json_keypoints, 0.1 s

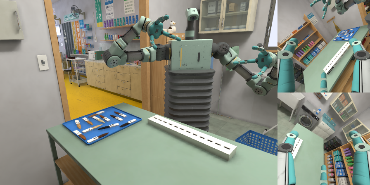R 431 -208 506, 83 47 -29, 55 -80 26, 142, tips 0 -82 147, 71 41 147, -71 41 147. L 414 205 359, 25 -97 -7, -96 -24 -12, 142, tips 0 82 147, 71 -41 147, -71 -41 147. Base. Camera 1304 -315 487, -96 -4 -29, -3 100 -3
{"right": {"points": [331.4, -265.4, 541.4, 386.8, -143.9, 485.5, 475.3, -273.1, 527.3], "thumb": [0.0, -81.8, 146.7], "index": [70.7, 40.8, 146.7], "middle": [-70.7, 40.8, 146.7]}, "left": {"points": [383.6, 321.0, 367.1, 335.5, 185.6, 349.0, 491.6, 224.5, 368.5], "thumb": [0.0, 82.0, 146.6], "index": [71.1, -41.0, 146.5], "middle": [-71.1, -41.0, 146.5]}, "base": [0.0, 0.0, 0.000]}

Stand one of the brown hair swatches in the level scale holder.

{"right": {"points": [333.0, -266.9, 539.1, 388.3, -146.3, 481.0, 476.9, -274.8, 524.9], "thumb": [0.0, -76.8, 146.7], "index": [66.7, 38.8, 146.7], "middle": [-66.7, 38.8, 146.7]}, "left": {"points": [385.3, 320.4, 365.9, 336.0, 185.3, 351.4, 491.9, 222.8, 365.8], "thumb": [0.0, 77.0, 146.6], "index": [66.1, -38.0, 146.5], "middle": [-66.1, -38.0, 146.5]}, "base": [0.2, -0.1, 0.000]}
